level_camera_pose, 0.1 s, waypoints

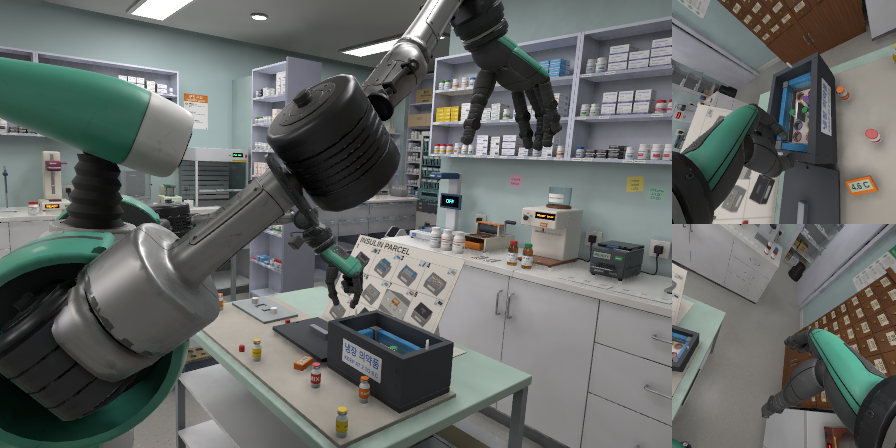R 237 -33 670, -1 100 0, 93 1 38, 96, tips 15 -12 123, 21 106 124, 4 106 125, -13 107 122, -28 104 102. L 35 345 1051, 3 99 16, -94 -2 33, 14, tips 15 -27 124, 15 -67 125, 6 -44 74, -10 -40 66, -21 -39 59. Base. Camera 523, 1 15 99, 100 -4 0
R559492417499600500593501538096t500500500i500500500m500500500r500500500l500500500 L509586513503599516406498533014t500500500i500500500m500500500r500500500l500500500 B500500500

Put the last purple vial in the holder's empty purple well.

R559492417500600500593500538096 L484590534503598518405498530014m500500499r500500499 B500499500
